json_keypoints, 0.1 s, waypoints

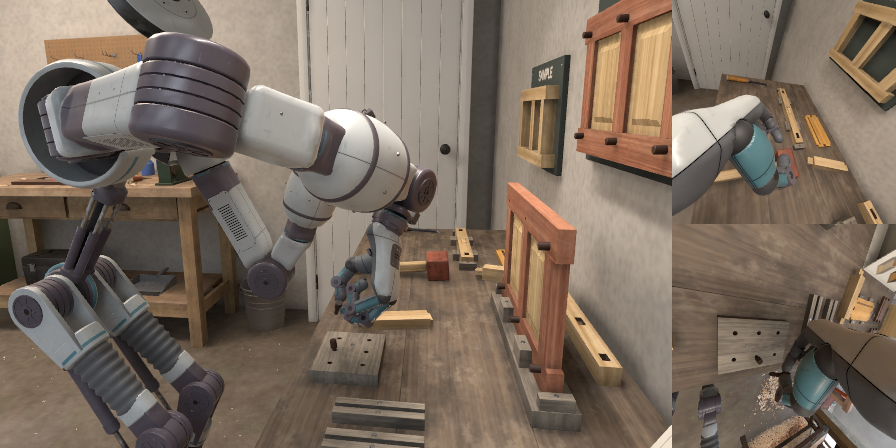R 552 -210 120, -81 4 -59, 43 -64 -63, 0, tips 24 43 134, 27 70 136, 9 56 78. L 646 302 259, 73 -13 -68, -2 -98 18, 12, tips 24 -35 133, 26 -81 136, 9 -54 93. Base. Camera 709 -1045 466, -18 96 -22, 98 18 -2
{"right": {"points": [648.4, -215.5, 190.6, 547.4, -204.0, 126.0, 556.0, -216.9, 113.4], "thumb": [24.2, 42.7, 133.7], "index": [27.1, 69.5, 136.4], "middle": [8.8, 55.8, 78.3]}, "left": {"points": [559.4, 318.2, 339.7, 646.2, 286.6, 261.6, 646.7, 317.8, 255.9], "thumb": [24.1, -35.3, 133.1], "index": [25.8, -80.7, 135.5], "middle": [8.6, -54.2, 92.9]}, "base": [0.0, 0.0, 0.000]}

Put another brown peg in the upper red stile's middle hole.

{"right": {"points": [656.1, -190.8, 199.6, 553.5, -197.6, 136.8, 565.0, -206.2, 122.3], "thumb": [25.2, 52.7, 128.6], "index": [29.1, 58.6, 130.3], "middle": [8.9, 55.1, 78.9]}, "left": {"points": [559.2, 319.2, 339.8, 645.8, 286.4, 261.7, 646.6, 318.1, 256.0], "thumb": [24.6, -35.7, 132.8], "index": [25.6, -80.9, 136.1], "middle": [8.6, -54.4, 92.2]}, "base": [0.3, 0.0, 0.001]}
